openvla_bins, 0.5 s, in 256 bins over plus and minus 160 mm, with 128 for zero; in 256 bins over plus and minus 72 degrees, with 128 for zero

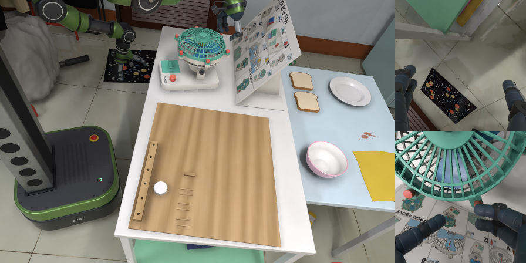R 114 -360 1066, -12 61 78, -43 -74 51, 38, tips 0 -28 130, 12 26 130, -12 27 131. L -343 -327 1507, 21 41 89, -80 59 -8, 126, tips 0 75 145, 12 -74 147, -12 -74 147. Base. Camera 1578, 11 -61 -79

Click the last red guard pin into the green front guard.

126 134 136 128 128 128 79 128 128 128 128 130 129 128 128 128 128 128 128 128 128 128 255 128 128 128 128 128 128 128 128 128 128 128 128
